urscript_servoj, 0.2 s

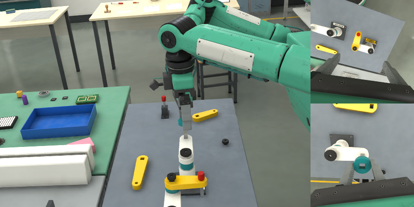R joints 117 16 -110 97 -65 76 67, 547 -1 198, -1 1 -100, 11 -99 -1, 42. L joints 141 44 -121 90 -55 98 -141, 567 300 399, 0 0 -100, 0 100 0, 110. Torso joints 577. Base. Camera 630 1148 888, 1 -88 -47, -99 4 -10
servoj([2.0411, 0.2842, -1.9193, 1.6908, -1.1311, 1.3225, 1.1620]) # right
rq_move(158) # right
servoj([2.4689, 0.7601, -2.1167, 1.5660, -0.9629, 1.7098, -2.4684]) # left
rq_move(0) # left
set_torso([0.577])
set_base([0.000, 0.000, 0.0000])

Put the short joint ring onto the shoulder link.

servoj([2.0359, 0.2808, -1.9284, 1.6970, -1.1443, 1.3140, 1.1698]) # right
rq_move(181) # right
servoj([2.4686, 0.7597, -2.1166, 1.5652, -0.9628, 1.7099, -2.4688]) # left
set_base([0.000, 0.000, -0.0002])
